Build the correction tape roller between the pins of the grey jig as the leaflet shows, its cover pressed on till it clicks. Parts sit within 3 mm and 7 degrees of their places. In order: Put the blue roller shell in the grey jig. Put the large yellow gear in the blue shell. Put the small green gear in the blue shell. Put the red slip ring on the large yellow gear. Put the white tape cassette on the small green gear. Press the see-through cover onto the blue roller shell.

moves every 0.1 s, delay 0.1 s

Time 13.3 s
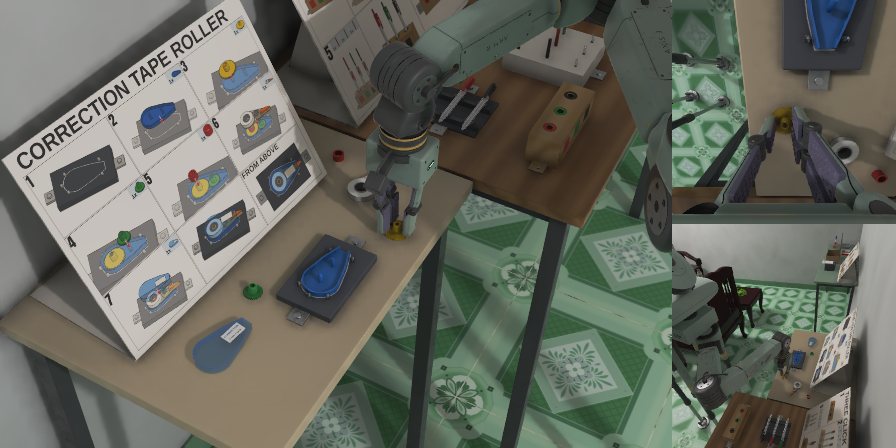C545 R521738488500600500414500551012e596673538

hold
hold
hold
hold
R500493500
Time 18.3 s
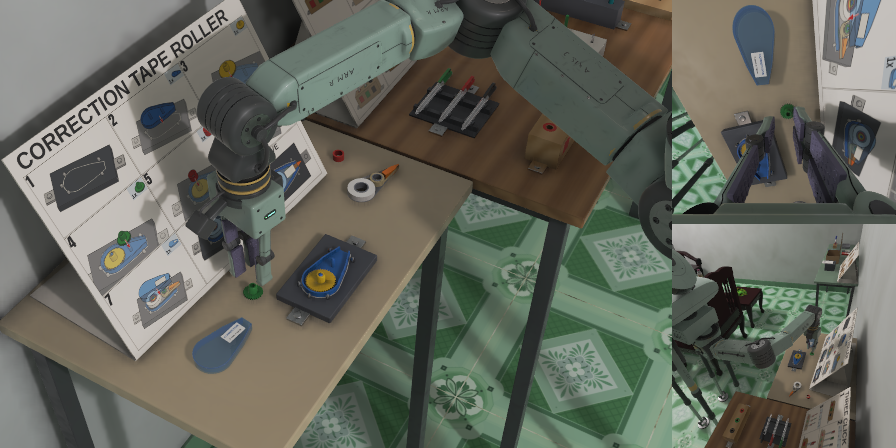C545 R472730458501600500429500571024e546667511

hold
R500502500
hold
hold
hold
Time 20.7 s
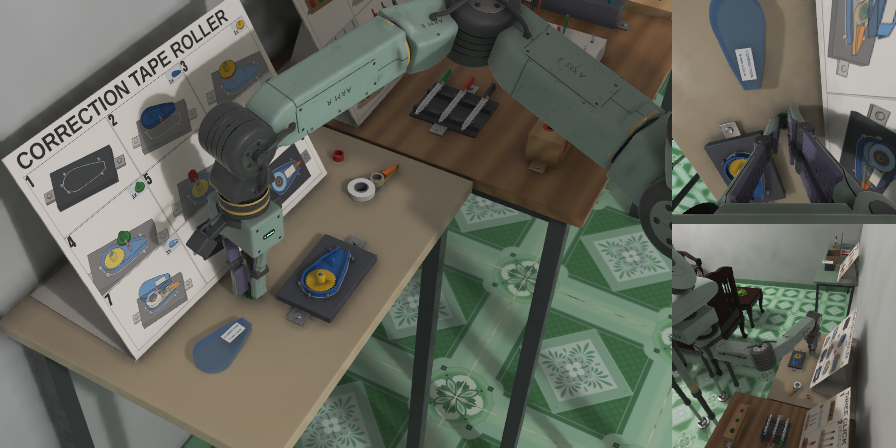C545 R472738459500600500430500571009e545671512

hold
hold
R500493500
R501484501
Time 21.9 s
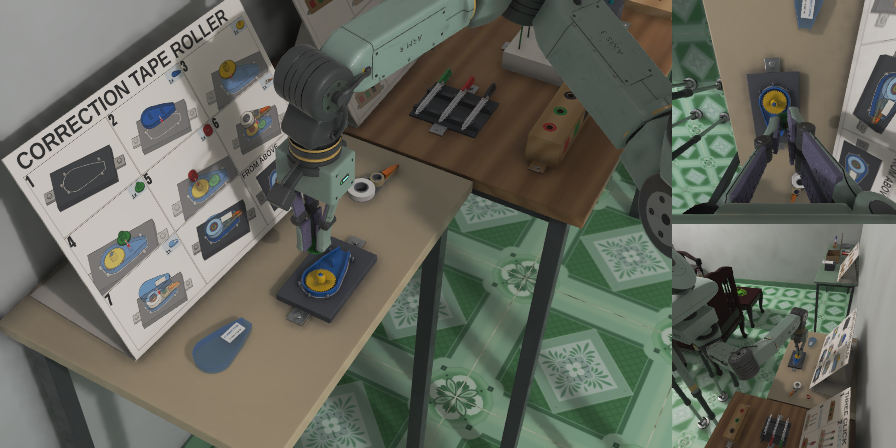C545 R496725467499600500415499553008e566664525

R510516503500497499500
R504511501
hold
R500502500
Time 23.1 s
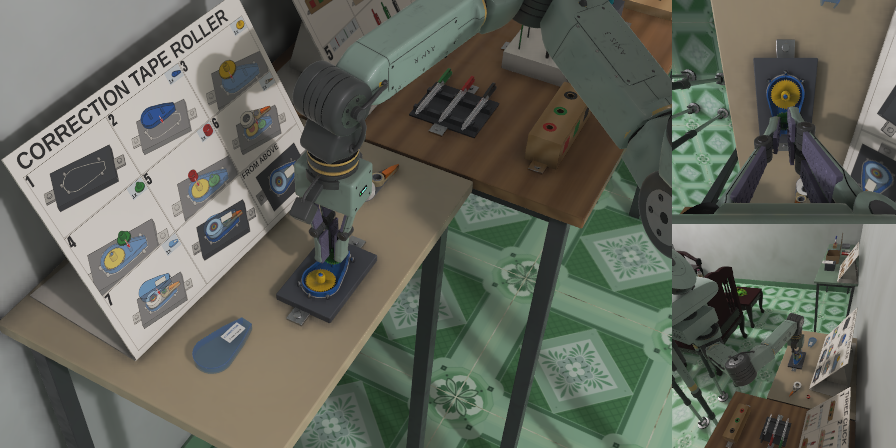C545 R499730468500600500414500551008e567666526

R500509500
R500508500
R500506500
R500503500
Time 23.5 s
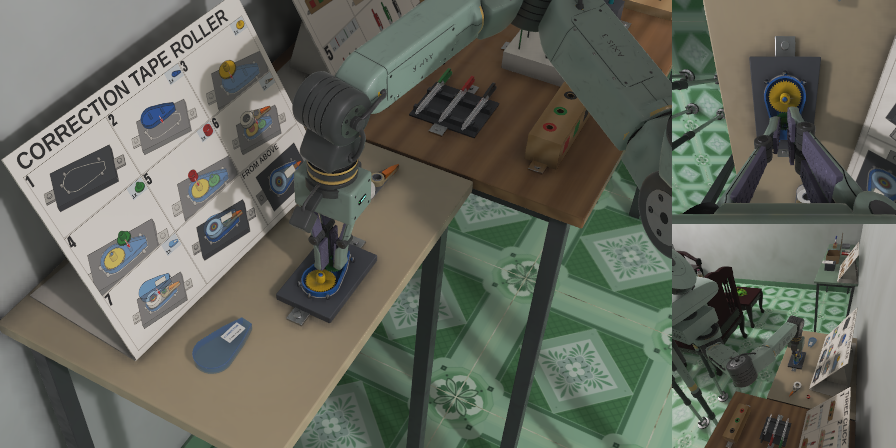C545 R499734468500600500414500551008e567668527

hold
hold
R500500500500500500508
hold
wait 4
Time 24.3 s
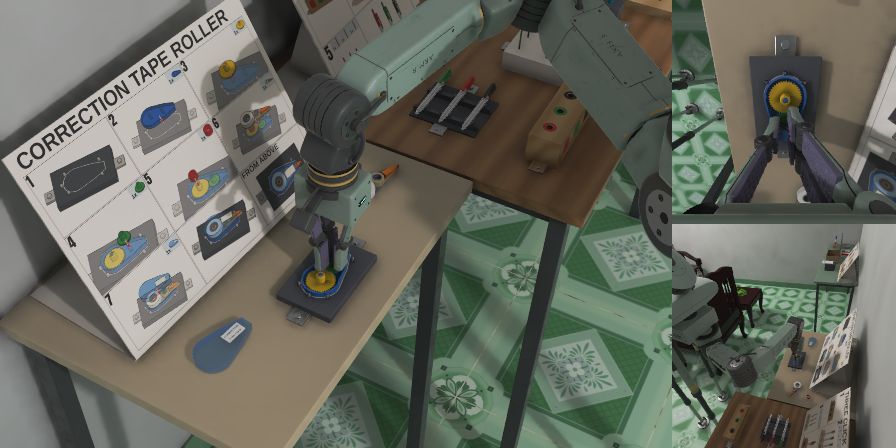C545 R499734468500600500414500551010e567668527

hold
hold
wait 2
R500493500
R500485502500501500514
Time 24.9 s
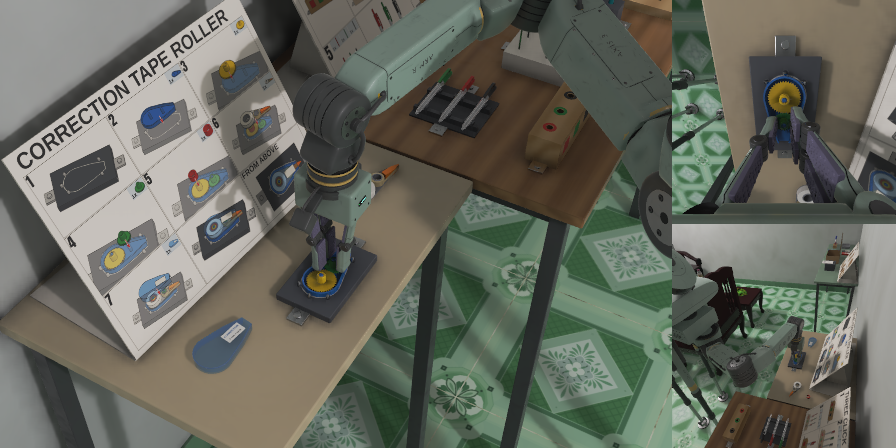C545 R499734468500600500414500551017e567668527

R504476513500503500500
R508473527500505500500
R512480541500506500500
R514491549500507500500
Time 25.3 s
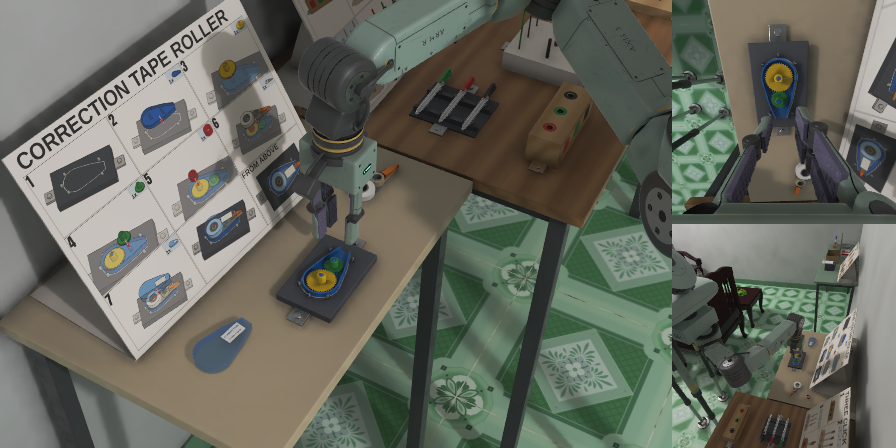C545 R501724475500600500416500555031e572664528

R515498554500508500500
R515500553500508500500
R515500552500508500500
R513500553500508499500
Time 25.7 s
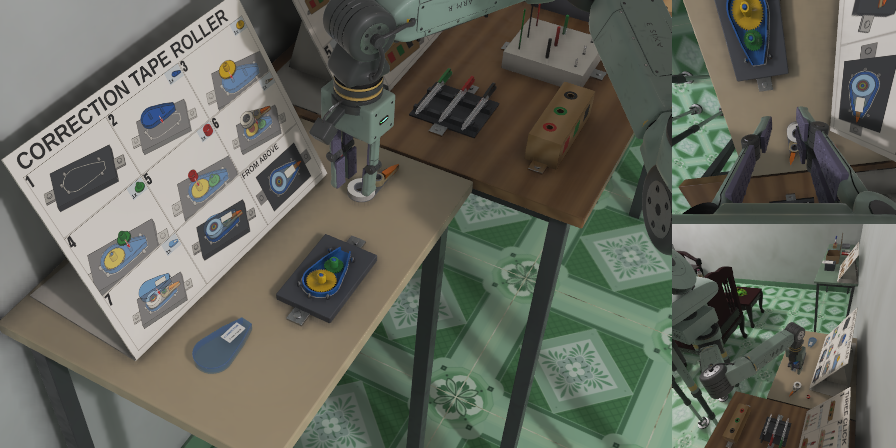C545 R507723497499600500423500564031e588666534

R508500554500507499500
R499502553500507500500
R483505544
R471510533
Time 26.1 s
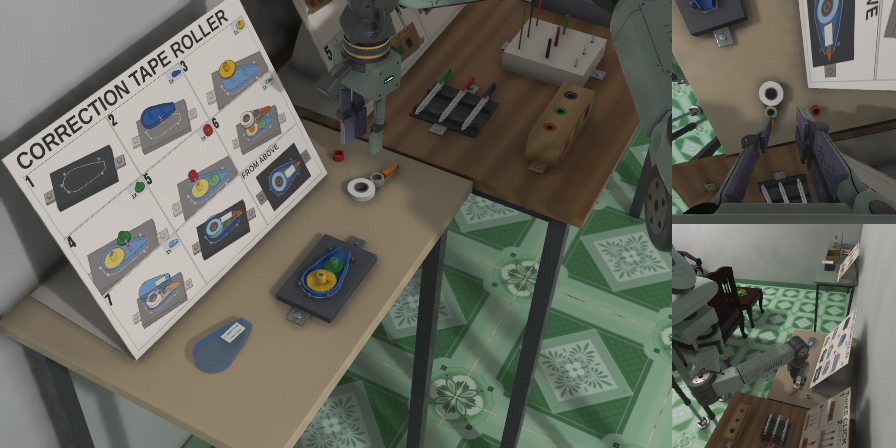C545 R509724519500600499430501572031e598668537

R474518518
R486524507
R495519501
R498512500501500500500
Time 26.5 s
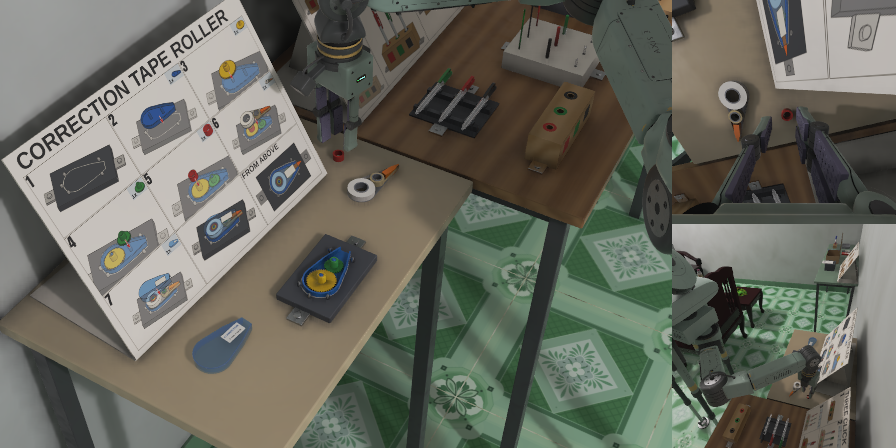C545 R501731527500600499430501572031e591673537

R499505500
R500502499
hold
R500500500
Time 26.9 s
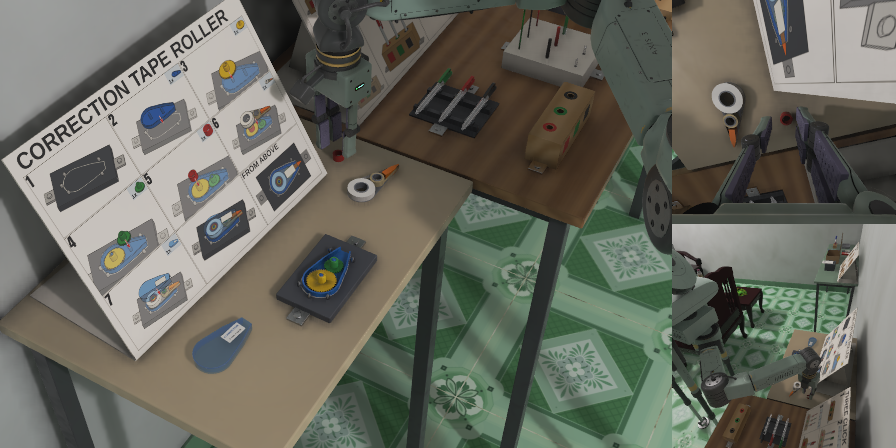C545 R501733526500600500430500572031e590674537

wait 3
R500506502
R499512503
R499513503
R500509501
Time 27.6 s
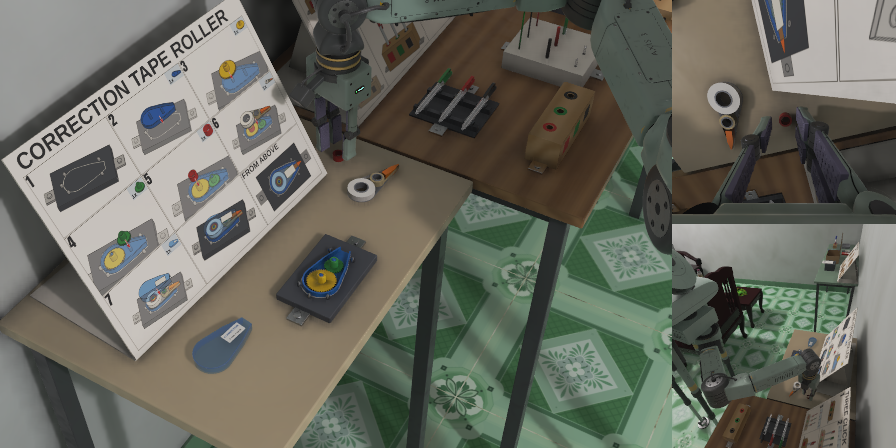C545 R501736527500600500431500572031e590675537

hold
R500502500
hold
R500500500500500500483
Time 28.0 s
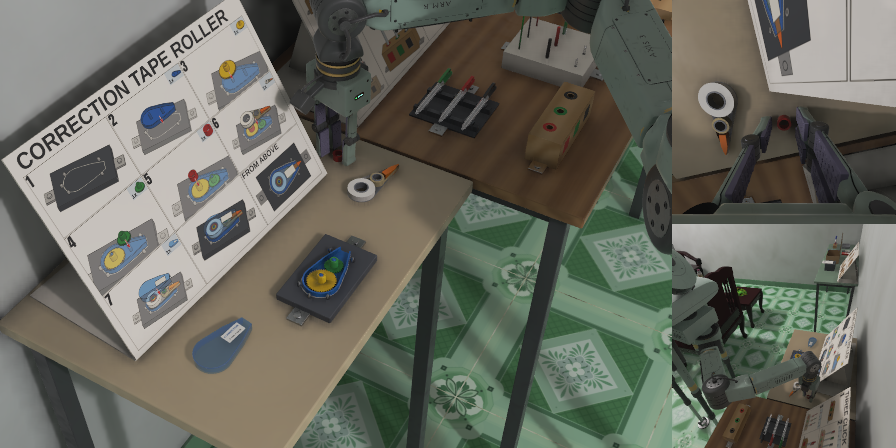C545 R501738527500600500431500572031e590676538

hold
hold
hold
hold
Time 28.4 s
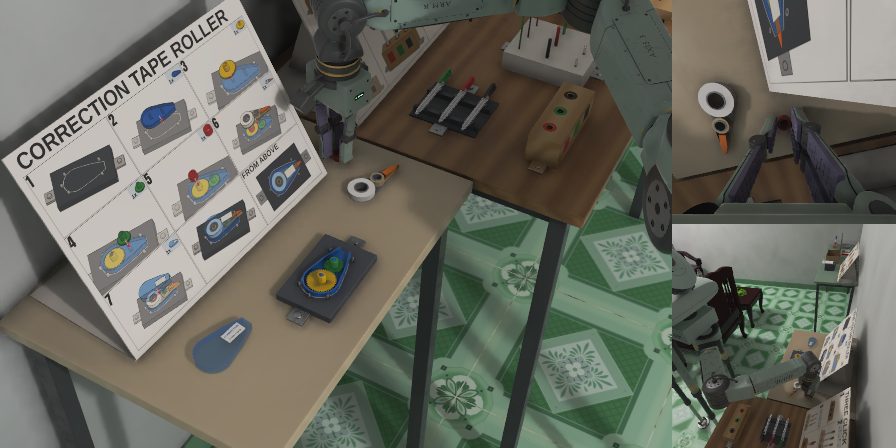C545 R501738527500600500431500572016e590676538

hold
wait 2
R500493500
R501484500
R504470498
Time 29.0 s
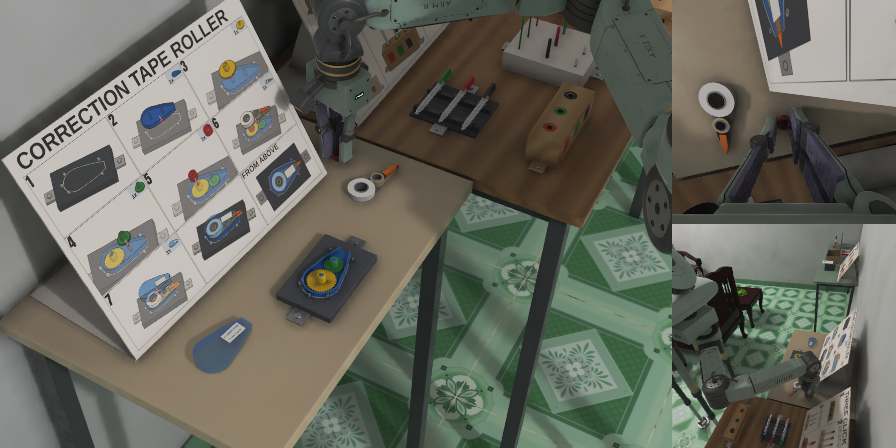C545 R501737527500600500431500572016e590676538

R509462494
R521469482
R529484470500499500500
R521494458500497500500
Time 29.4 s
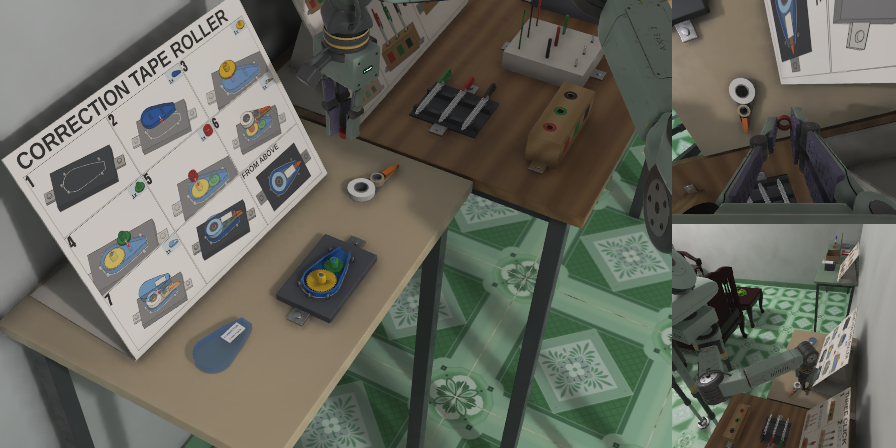C545 R505724524500600500430500572016e594669536

R504499451500495500500
R491501447500494499500
R486501447499493499500
R484500446499493500500
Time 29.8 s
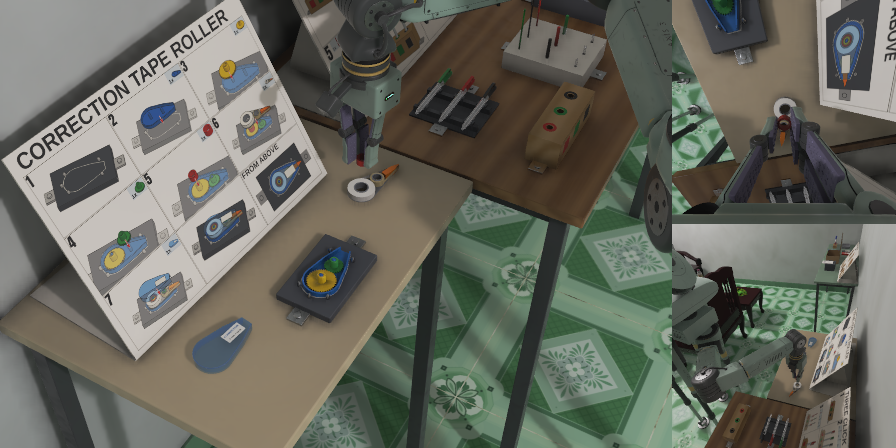C545 R508723505500600501426499568016e594666535

R484500447499493500500
R484500448500493500500
R484501448500493500500
R484502449499494500500
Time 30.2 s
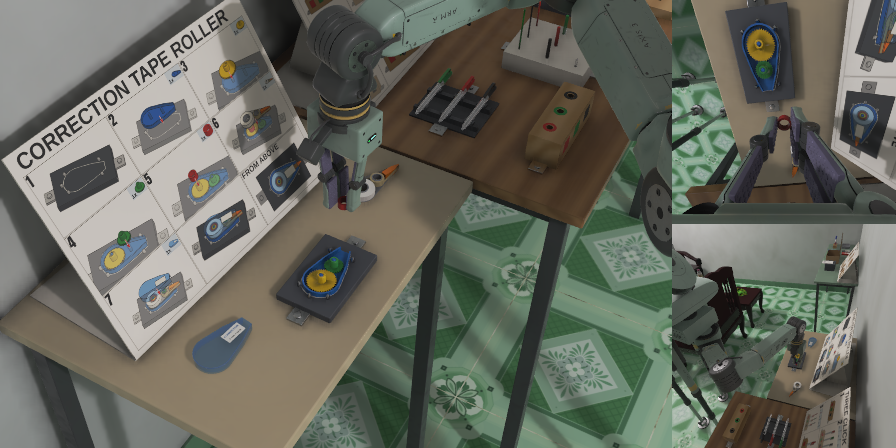C545 R502723482500600500420500560016e578664530

R485506453499494500500
R489512465
R493517478500497501500
R497515491
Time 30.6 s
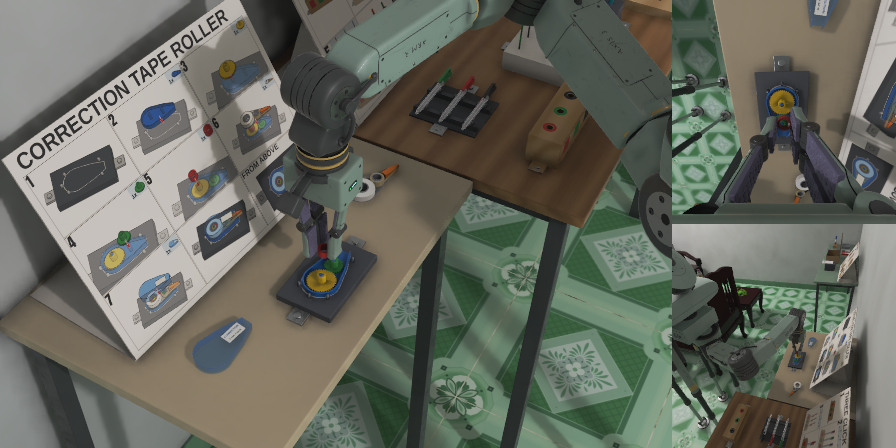C545 R495725463500600500415500553016e563664523

R500510498
R500505500499500500500
hold
hold
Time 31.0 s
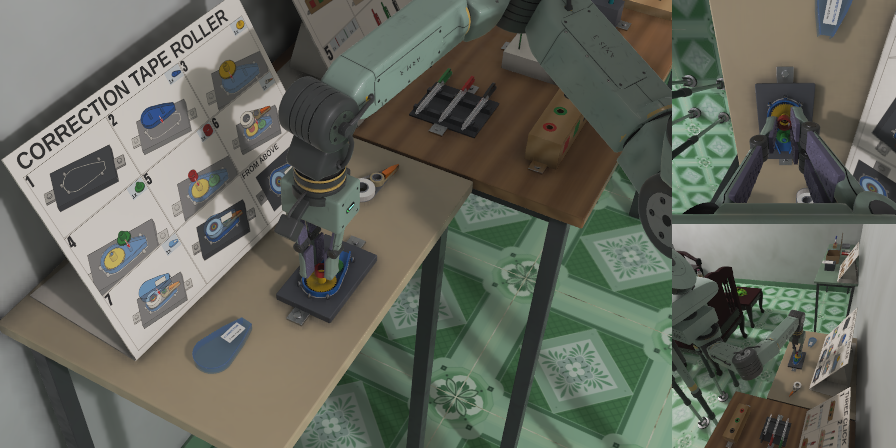C545 R495730461500600500414500552016e561666522

hold
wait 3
R500504500
R501508500
R501510500
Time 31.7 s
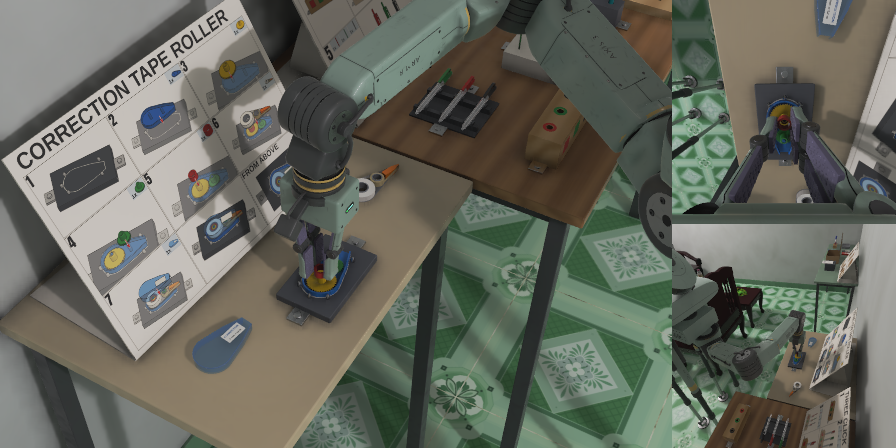C545 R495731461500600500414500552016e561666523

R500508500
R500505500
hold
hold
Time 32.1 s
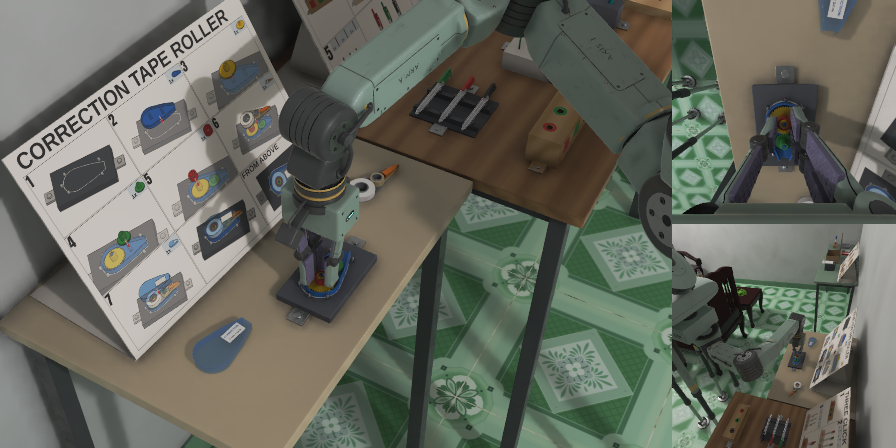C545 R495734461500600500414500552016e560667523

R500500500500500500509
hold
hold
hold
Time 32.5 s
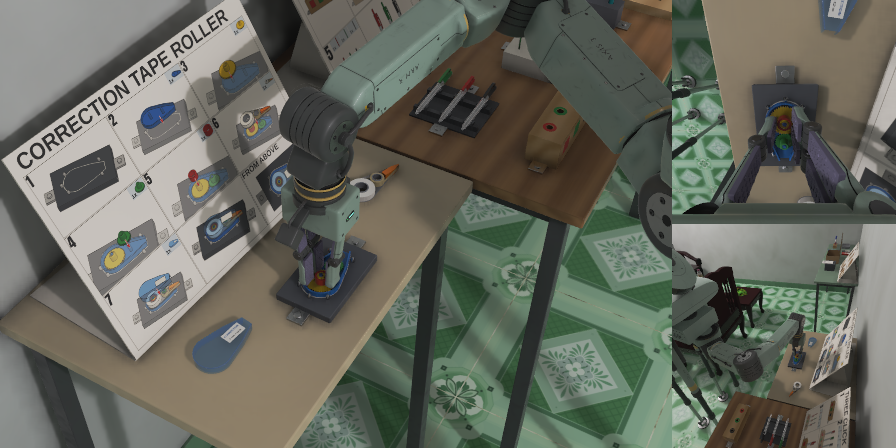C545 R495734461500600500414500552025e561667523

hold
hold
R500494500
R500487502500500500529
R503478511500502500500
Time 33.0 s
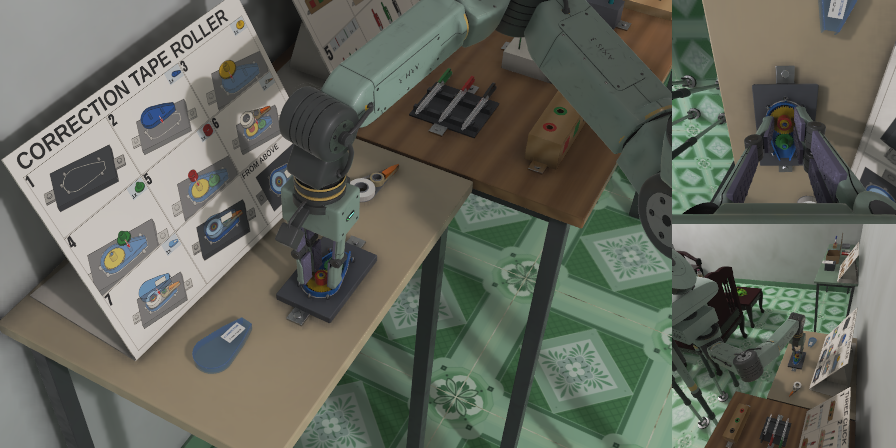C545 R495733461500600500414500552025e561667523

R507474522500505500500
R511480535500507500500
R513490544500508500500
R514497549500508499500
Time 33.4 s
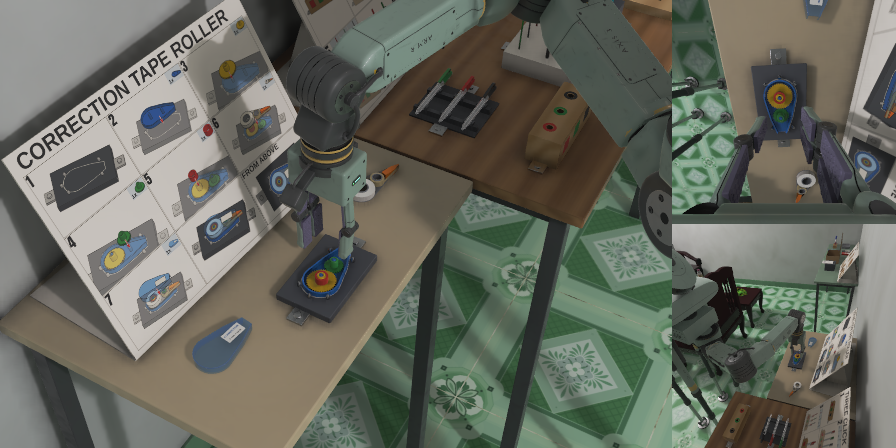C545 R498724472499600500418500558052e572663528

R515499550500508499500
R515501548500508500500
R515502548501508500500
R514507546501508500500
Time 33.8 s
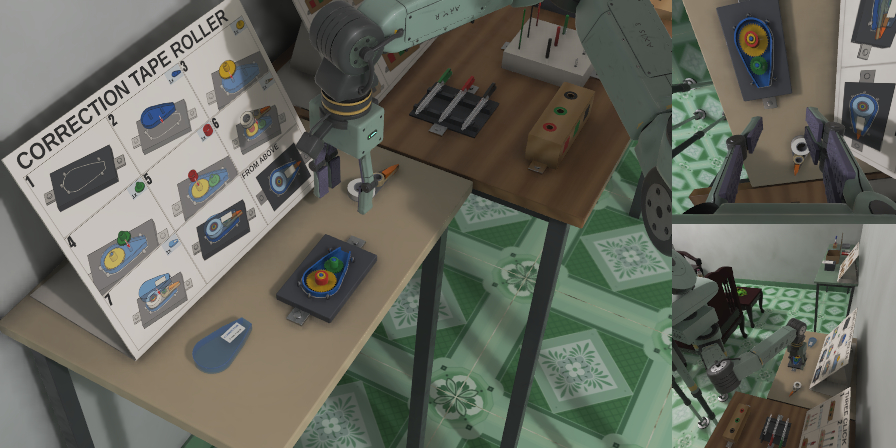C545 R505723492500600499426500567054e587665534

R512513541500507500500
R508519527500505500500
R503521513501503499500
R500517503
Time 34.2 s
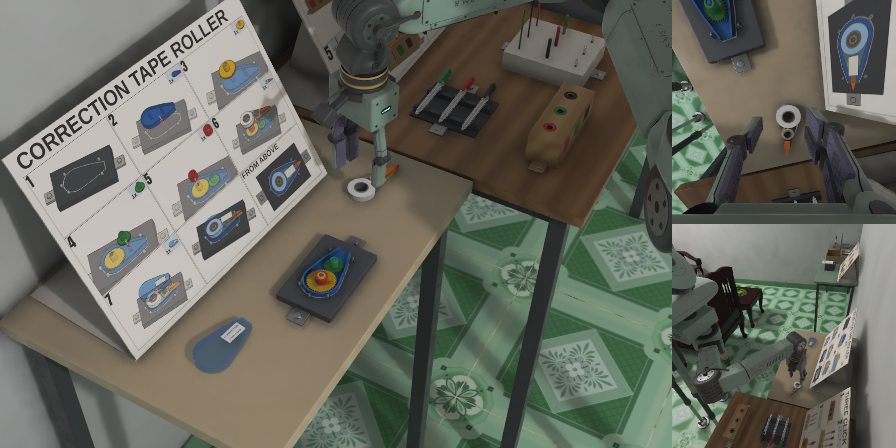C545 R509728506499600499432500573054e595668536

R500510501
R500504500
hold
hold
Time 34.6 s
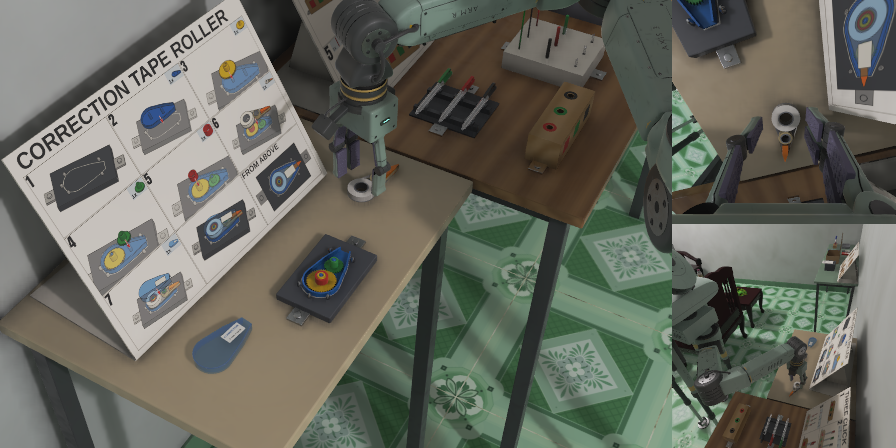C545 R509733507500600500432500574054e594670537

hold
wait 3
R500506501
R500512503500501500500
R500513502
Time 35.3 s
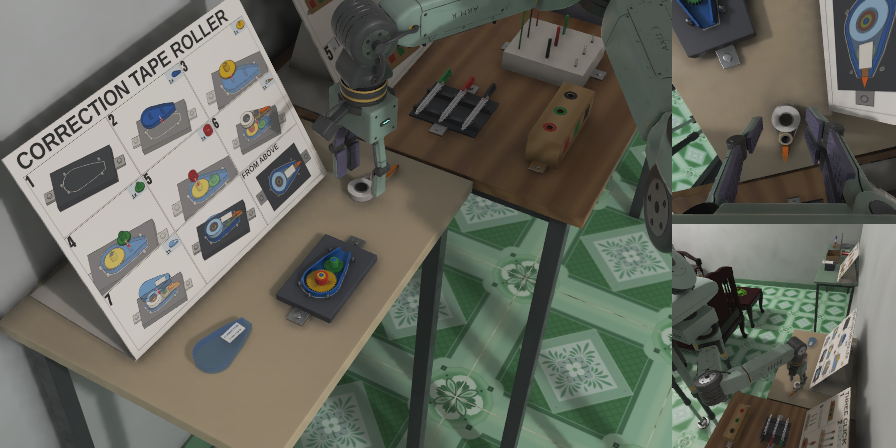C545 R509734507500600500432500574054e594670537

R500509501
R500505500
hold
hold
